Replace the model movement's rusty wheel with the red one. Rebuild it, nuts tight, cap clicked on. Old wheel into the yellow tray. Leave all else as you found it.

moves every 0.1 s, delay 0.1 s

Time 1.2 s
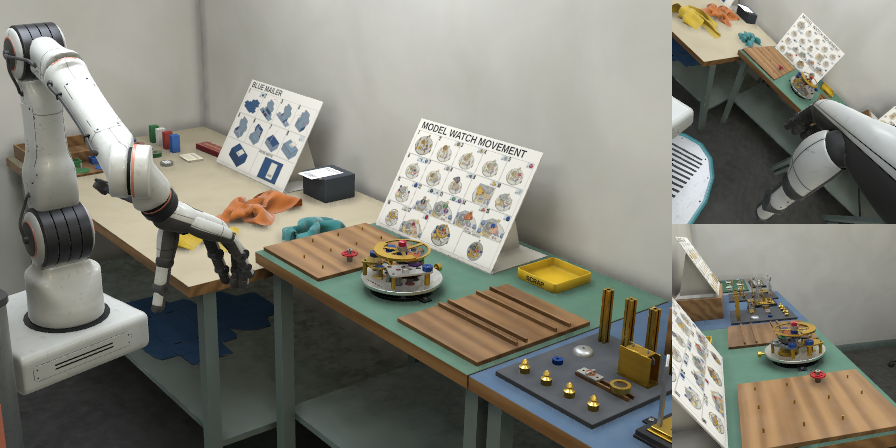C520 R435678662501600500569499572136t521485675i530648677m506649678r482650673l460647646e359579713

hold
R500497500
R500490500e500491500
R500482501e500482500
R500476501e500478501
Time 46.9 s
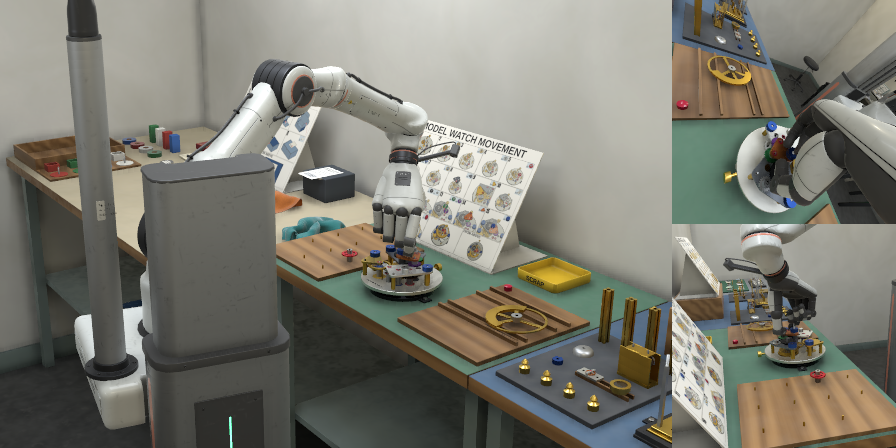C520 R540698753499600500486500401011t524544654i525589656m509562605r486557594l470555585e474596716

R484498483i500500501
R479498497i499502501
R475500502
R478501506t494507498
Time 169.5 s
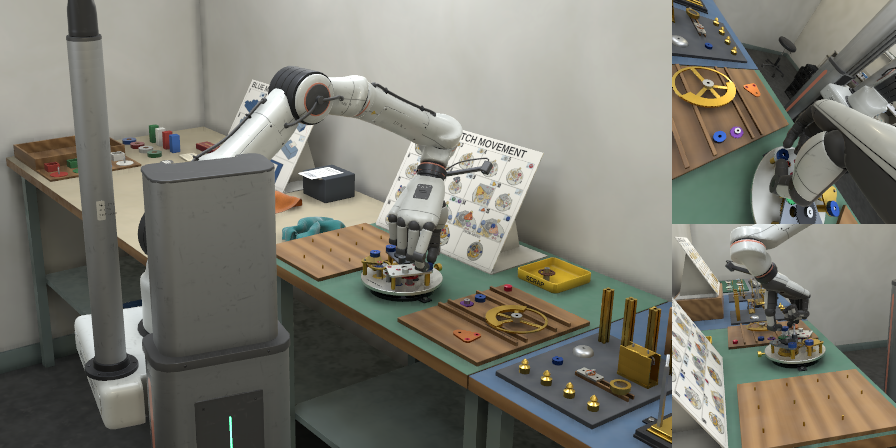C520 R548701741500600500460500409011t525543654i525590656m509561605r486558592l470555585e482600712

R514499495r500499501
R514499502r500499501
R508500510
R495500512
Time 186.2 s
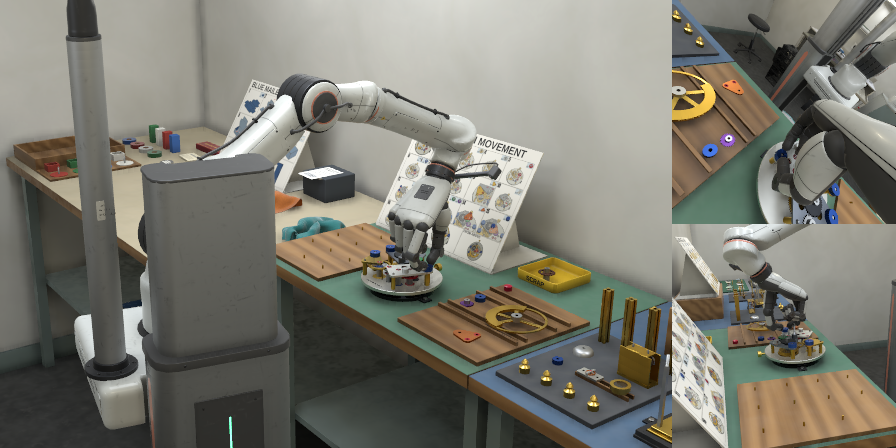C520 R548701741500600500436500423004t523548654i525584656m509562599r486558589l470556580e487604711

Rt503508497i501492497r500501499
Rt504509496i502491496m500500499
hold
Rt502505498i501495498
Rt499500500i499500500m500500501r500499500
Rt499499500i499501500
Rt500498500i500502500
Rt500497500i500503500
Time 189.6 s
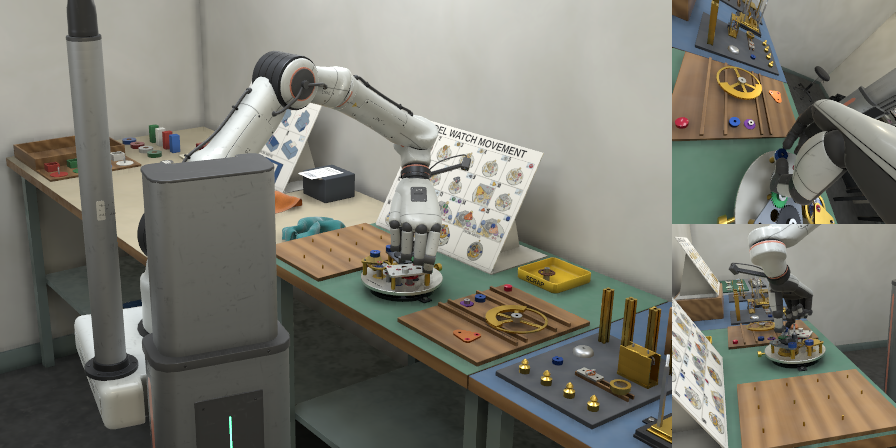C520 R547701740499600500496500400006t524547655i525586657m509561605r486557594l469556585e475593710

Rt501501499i501496498
Rm500500498r500500498l501500498
R499499500500502499500t500504499i500496498r500500497
R500499500500506499500m500500497l501500498
R500499500500511500500
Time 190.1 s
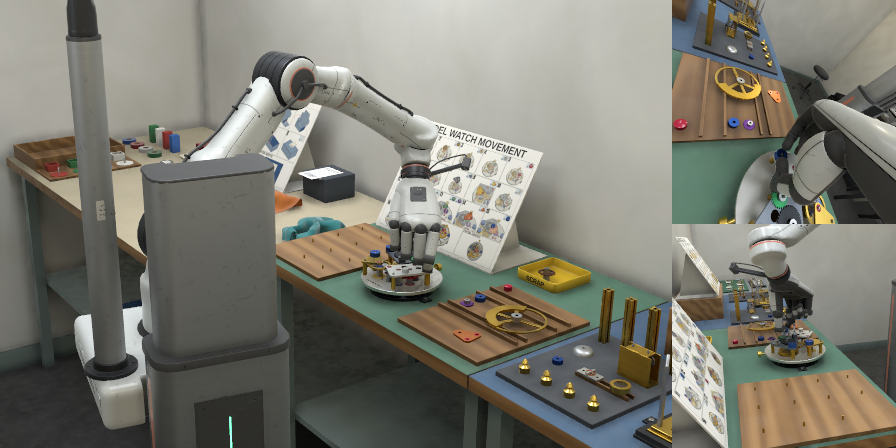C520 R547701740500600500492500400005t524547654i525584656m509561603r486557591l470556583e476593710

R500500501500515500500l500500499
R500501501500517500500t501503499
R499501500501518500500i501496499r500501499
R499501501501517500500t502504499m500500499
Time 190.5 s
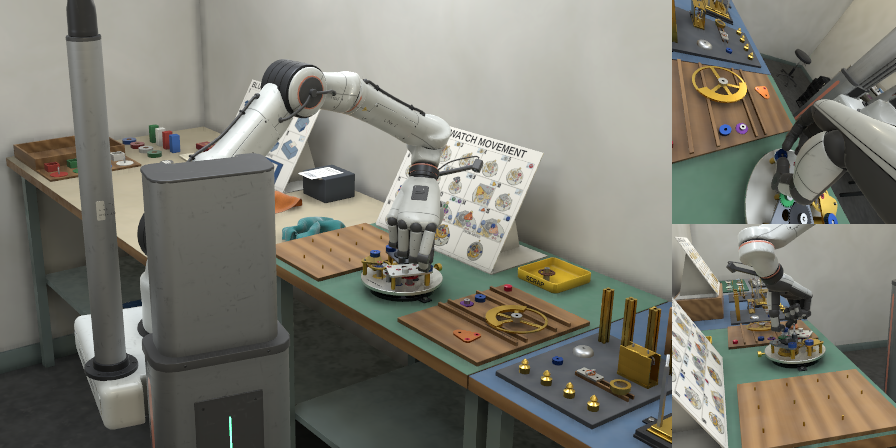C520 R548701741501600500468500405004t523547654i525584656m509561602r486557591l470556582e480598711

R499501501500517501500t502504498i501495498r500501499l500501499
R500501501500518501500t502505498m500500499r499500499
R500501501501518500500i501494498m500500499
R499501501501516500500t502506498r500500499l501500499
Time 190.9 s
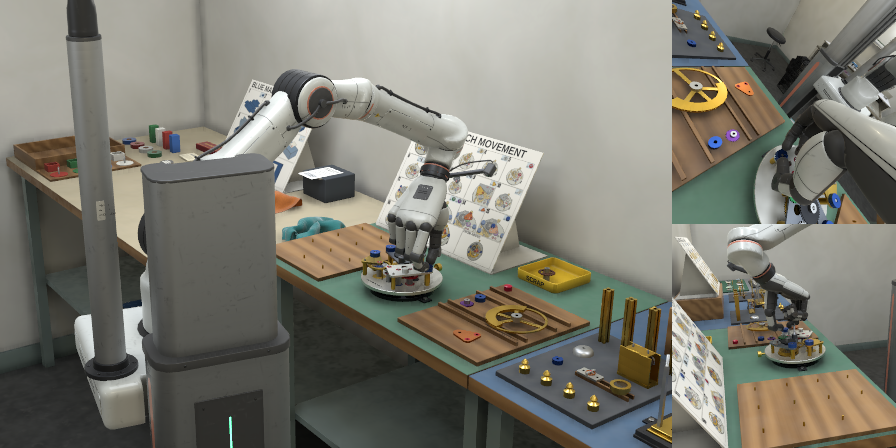C520 R548701741500600500444500417004t523547654i526585656m509562600r486558589l469557581e485602711

R499501501500512500500m500500499r500500499
R499501502500508500500
Rt503507497i500493497r500500499
hold
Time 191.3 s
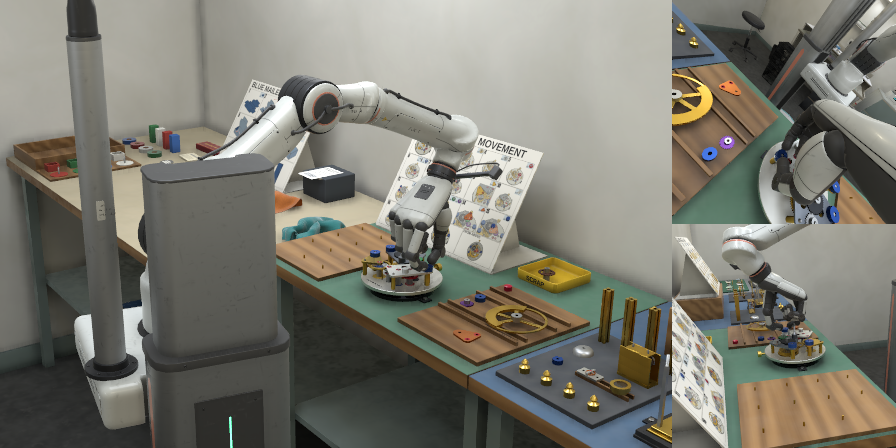C520 R548701741500600500434500425004t523548654i526584656m509562600r486558589l470556580e487604711

hold
Rt502504499i501496499
Rt499500500i501500500
Rt500499500i501501500
Rt500498500i500502500
R499501500t500497500i499503500
Rt500496500i499503501
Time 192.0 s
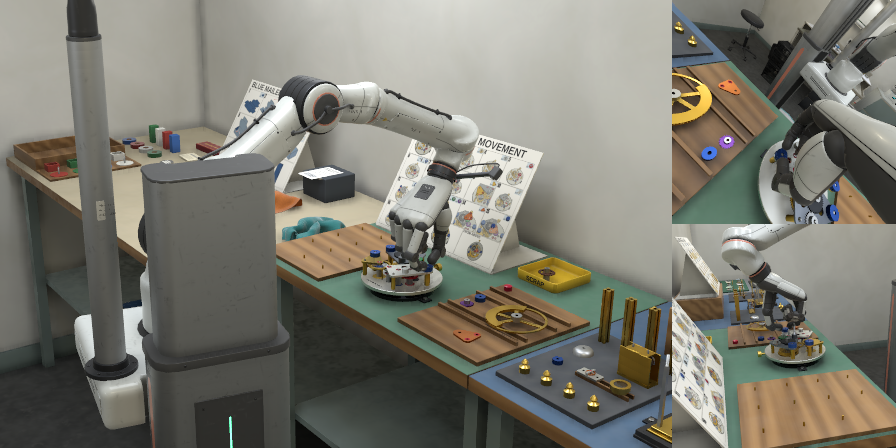C520 R548701741500600500434500425007t523546655i526586656m509561600r486558588l470556580e487604711

Rt501495500i499506500m500500502r500500502l500500502
Rm500500504r500500503
Rt501498500i499503500m500500505l500500502
Rr500500503l500500502
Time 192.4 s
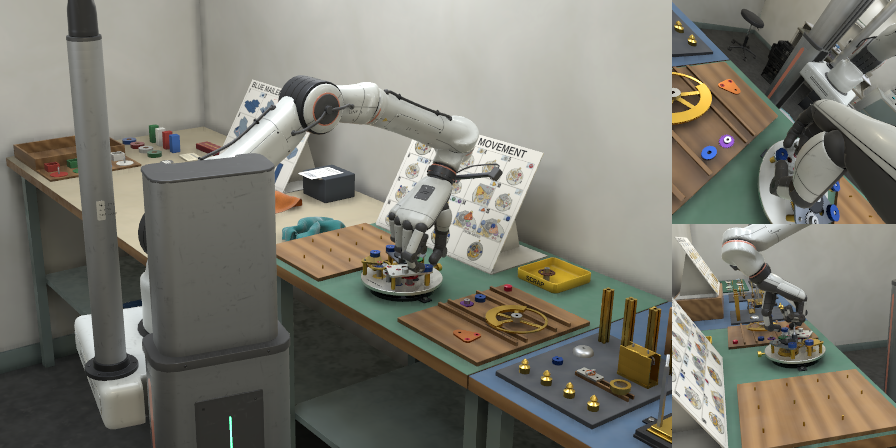C520 R548701741500600500434500425014t524541654i525592656m509561603r486558591l470556582e487604711

Rl500500502
Rr500499502
R499494499l501499501
R499485499l501499501
R501474498500497500500
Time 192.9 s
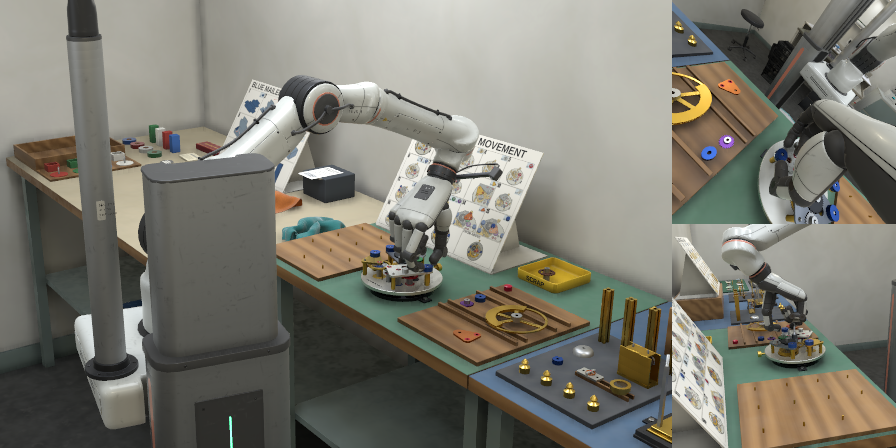C520 R548699741500600500434500425014t524541654i524592657m509561605r486557593l470556584e486603710

R504466496500492500500m499500501
R508473493500485500500
R512492489500476500500
R515508487499470501500
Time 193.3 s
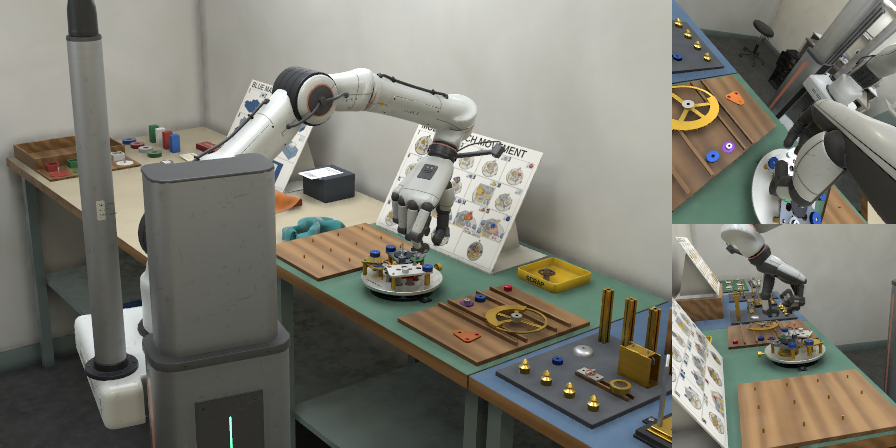C520 R551688739501600501448501415014t524541654i524592657m509561605r486557594l470555584e483598708

R517510487499468500500
R517510486499468499500
R516509486500468499500
R516510486500468499500
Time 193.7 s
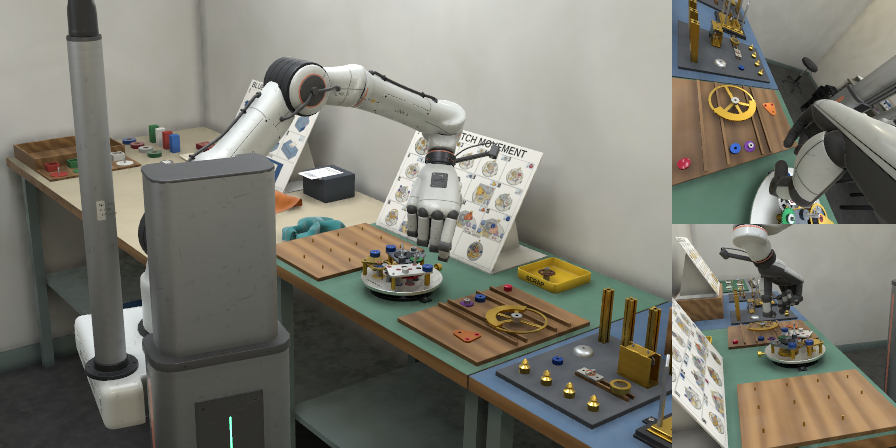C520 R558693733499600501493501400014t524541654i524592657m509561605r486557594l470555584e478592706

R516509486499468499500
R516513487499470499500
R515520488500472499500
R510524490501479499500
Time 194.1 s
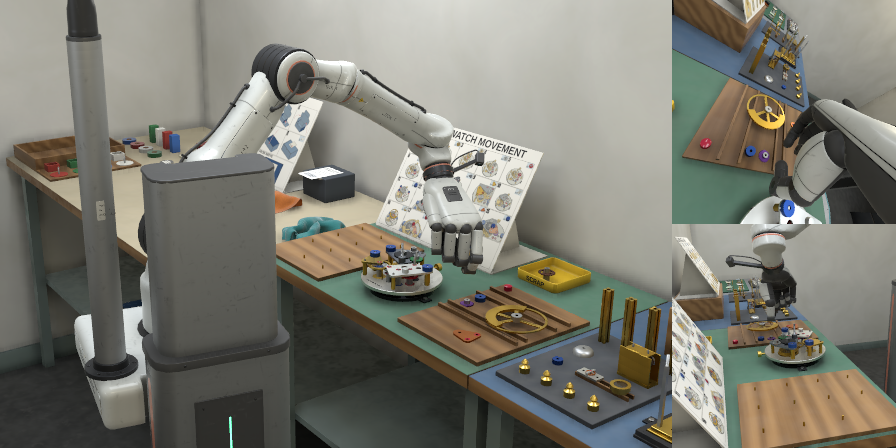C520 R566699727499600500539501408014t524541654i524592657m509561605r486557594l470555584e475586701

R504522495501489498500
R501516499500496498500
R499507500
hold
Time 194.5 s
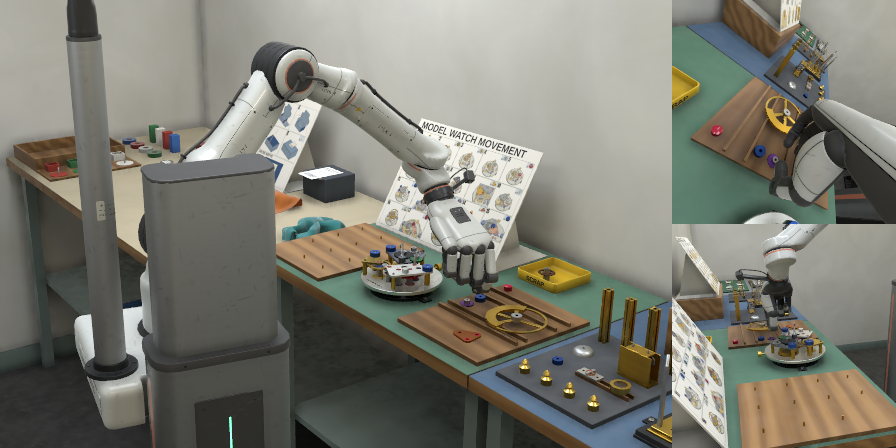C520 R568708725499600500553501415014t524541654i524592657m509561605r486557594l470555584e476587700

hold
R499505500t500501500i500499500
R499510501t501504499i501496499m500501499r500500499l500500499
R499513501t500502500i500498500m500501500r499500500l500500501
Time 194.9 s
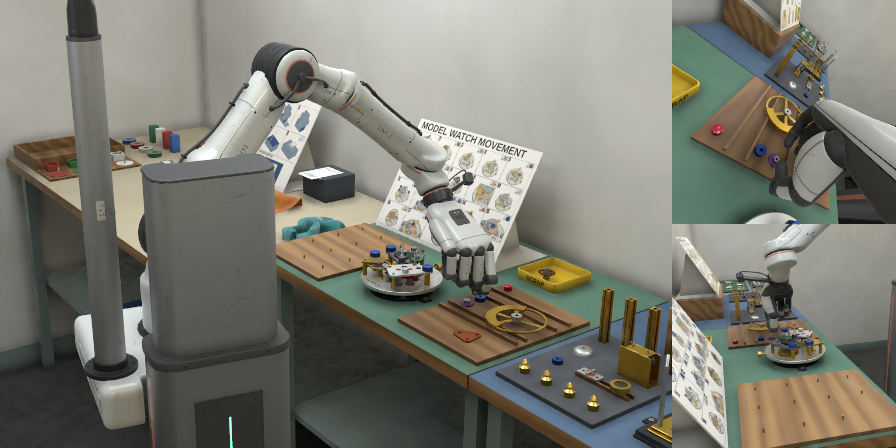C520 R568709725500600500553500415014t524542654i524592657m509561605r486557594l470555584e476588701

R499513501t500502499i500497499l500501500
R499508500t501507498i501493497m500500497r500501497l500501498
Rt500498500i500499500m500500501r500501500l501500500
Rt500503499i500495498m500500499r500500499l501500499
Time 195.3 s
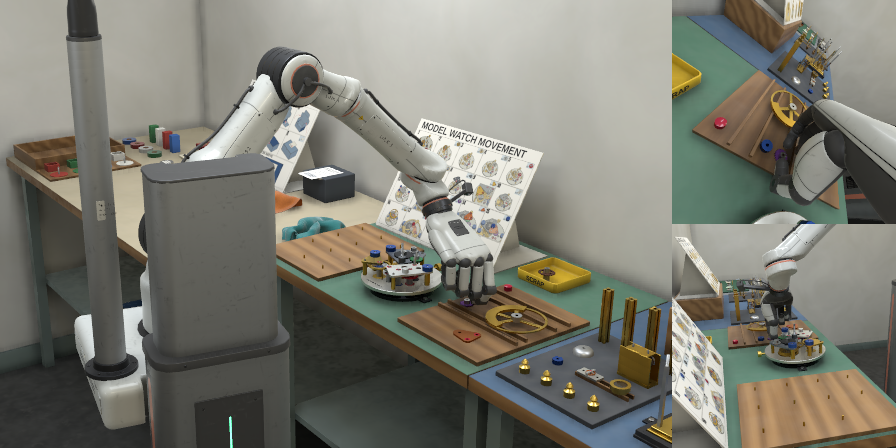C520 R568714725500600500553500415006t525547653i525587655m509562603r486557592l469556583e478589702

Rt499498502i499502502m500500503r500500502l501499502
R499499500t500502500i500498500m500500499r500500499l500500499
Rt500502501i500497501m500500502r500500501l500500501
Rt500505501
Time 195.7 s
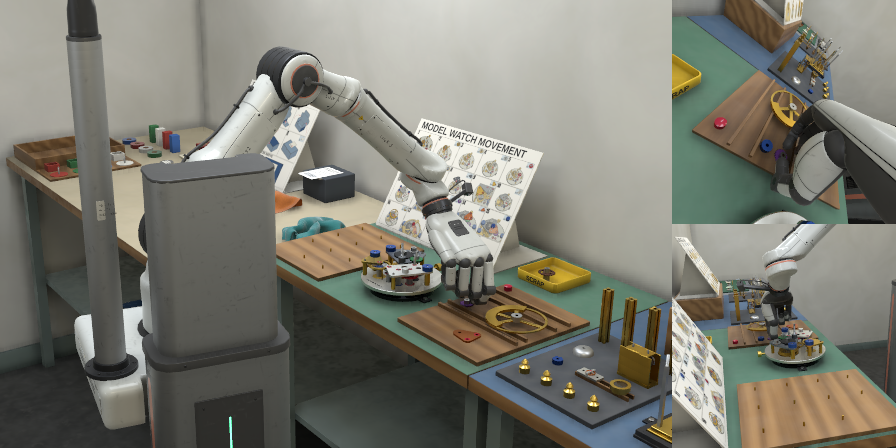C520 R568714725500600500553500415006t525547654i525586656m509561604r486557593l470556584e478589702

Rt500504501i501496501
Rt500504500i501496500
Rt500503500i501495500
Rt500503500i500495500
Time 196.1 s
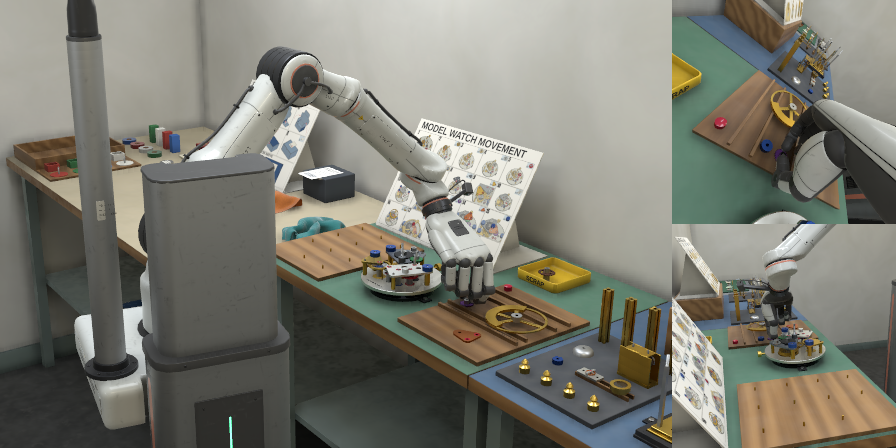C520 R568714725500600500553500415000t525552655i526581657m509561606r486557594l470556585e478589702

Rt500503500i500495500
Rt500499500i499500500
Rt500501498i500498498m500501499r500500499l500500499
Rt501503497i501496497m500500496r500500496l501500496
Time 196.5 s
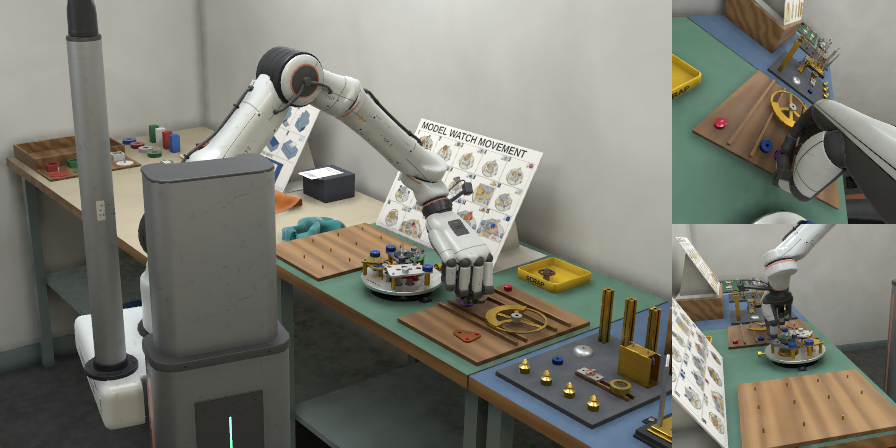C520 R568714725500600500553500415000t524552655i526580657m509561605r486557593l470556584e478589702

Rt500503499i500496499m500499495
Rm500500495r500500496l501501496
R499498500m500500495r500500496l500501496
Rm500500496r500501496
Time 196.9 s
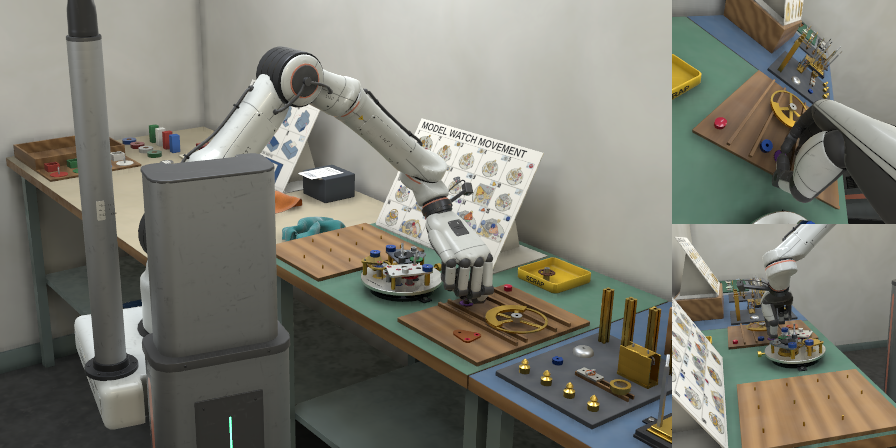C520 R568713725500600500553500415000t524552655i526579657m509562599r486557588l470557579e477589702

R499497500i501497498m500501496
R499494500
R499488499r500502499l501501499
R499480500
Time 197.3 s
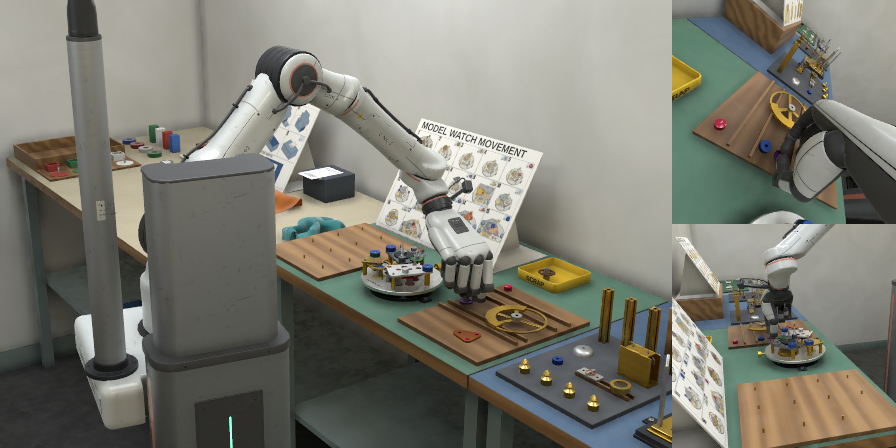C520 R568711725500600500553500415000t524552655i526579657m509563595r486558586l470557577e476588701

R498468501
R494459504500501500500
R484457512500504500500t501504498r499500499
R473460522500506500500t501505498m500500499l500500499
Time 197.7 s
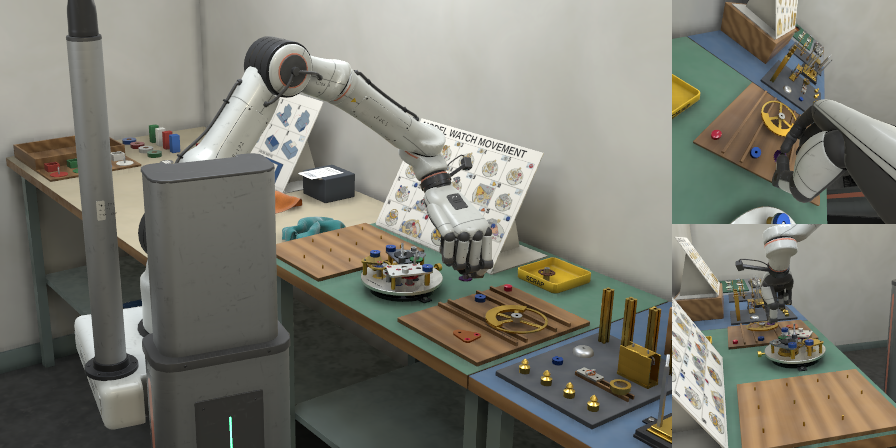C520 R565695728500600501551501414000t524552655i526579657m509563595r486559585l470558577e470582698

R465465529499508500500i500496498m500500497r499501497l500500498
R462470531499509501500t501506497m500501496r500501497l500501497
R461474531500509501500i501495497m500501496r500501497l500501497
R463479529500508501500t501507497i501494497m500501497r500501497
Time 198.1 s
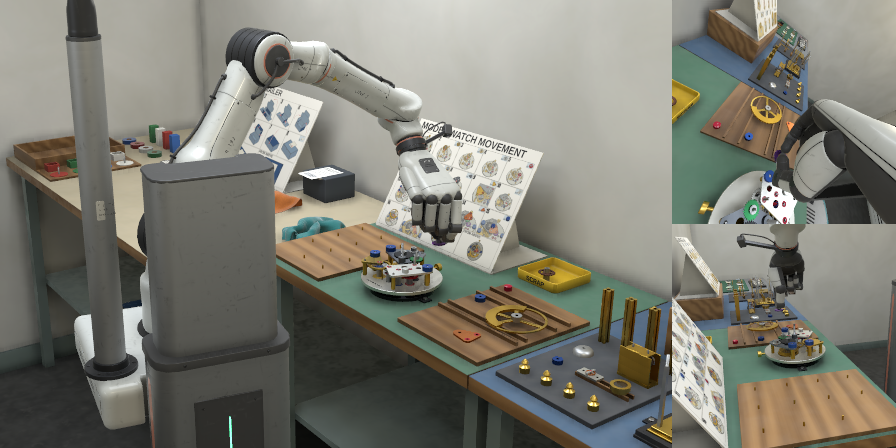C520 R550681741501600500540500408000t525552655i526579657m509564591r486560582l469559574e462580701

R473498521500505501500r500502498
R485519512500503502500
R493530504l500500499
R498529501
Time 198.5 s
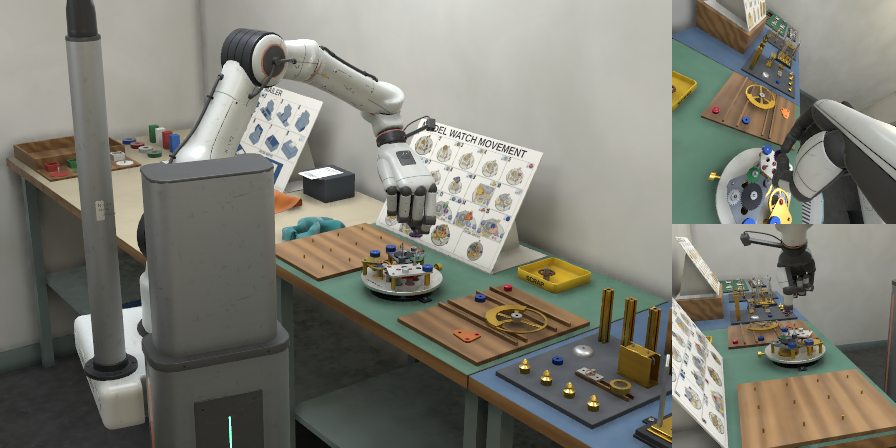C520 R542686747500600500534500406000t524552655i526579657m509564590r486561580l469559573e462582705

R499524500
R499518499
R499509499
Rt501506497i501495497m500500499r499500499
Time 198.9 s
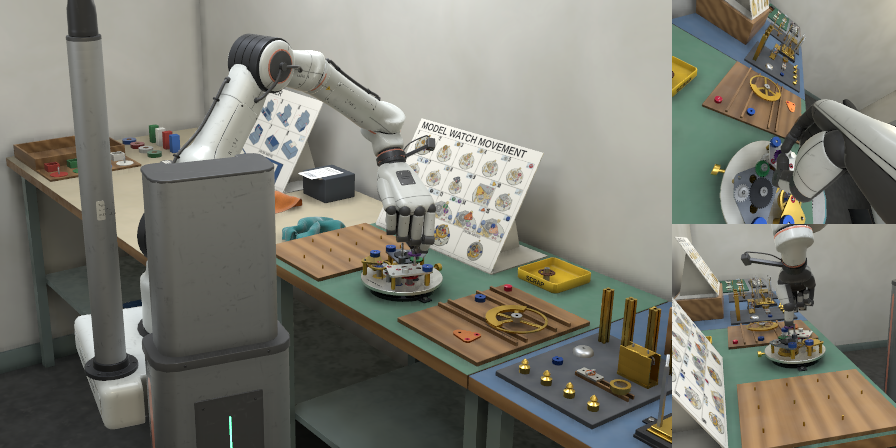C520 R542695748500600500535500406000t524552655i526579657m509564590r486561580l468559572e464584708

Rt501504498i501497498m499500500r499500500l501500501
Rm500499502r500499502l501499502
Rt500504498m500499504r500499503l501499503
Ri500497499m500499504r500498503l501499503
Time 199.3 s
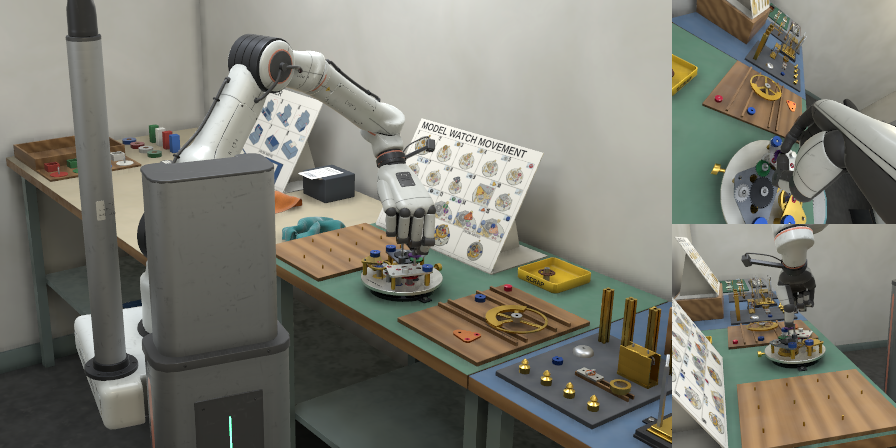C520 R542695748500600500535500406000t525552655i526579657m509563591r486560582l469558574e464584708

R499500500m500500503r500499502
R499501500
R499502500
R499502499
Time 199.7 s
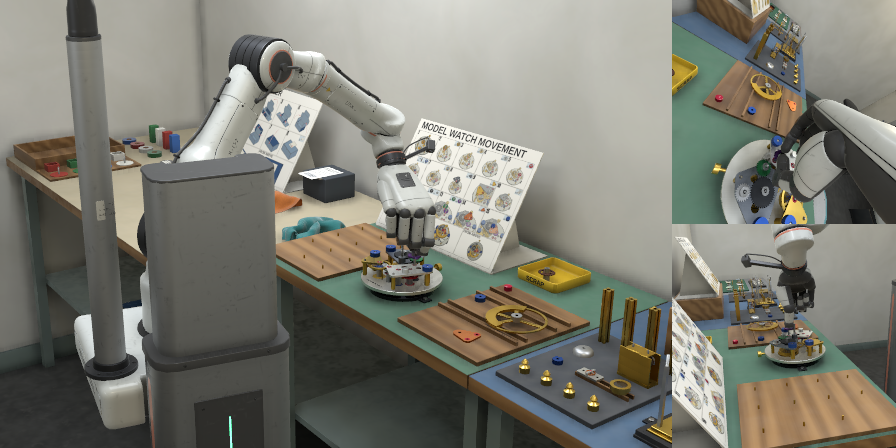C520 R542695748500600500535500406000t524552655i526579657m509563594r486560584l469558576e465584708

R499501499
R499501499
R499502499
hold
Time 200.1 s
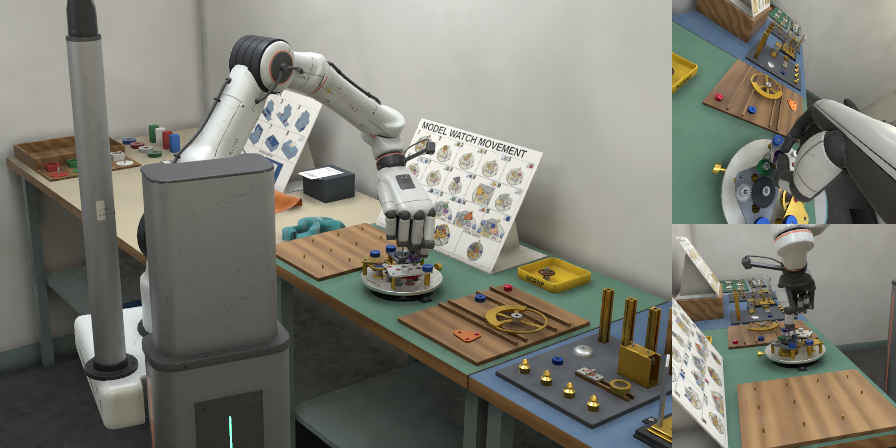C520 R542697748500600500534500406000t524552655i526579657m509563594r486560584l469558576e465585708

hold
hold
R499502500500500499500
R499505500
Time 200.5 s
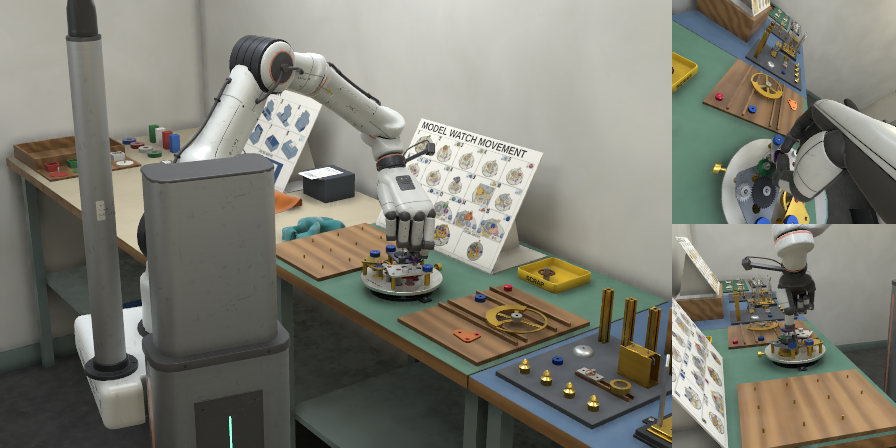C520 R542697748500600500534500406000t524552655i526579657m509563594r486560584l469558576e465585708

R499508500
R499507499
R499504499
hold
